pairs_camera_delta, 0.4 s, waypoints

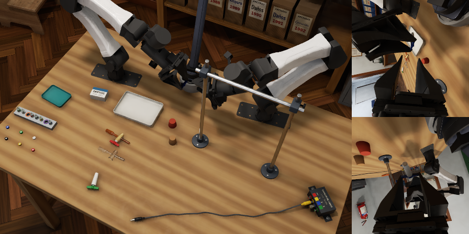R 24 -119 1440, 73 64 22, 55 -75 36, 39. L 74 -113 1405, -87 16 47, 47 59 66, 36. Camera 2013, 0 -58 -82

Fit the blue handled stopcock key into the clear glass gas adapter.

R: grip=-2 | L: position x=-18 y=+1 z=+17 rotation rx=+0.1 ry=-1.9 rz=+2.2
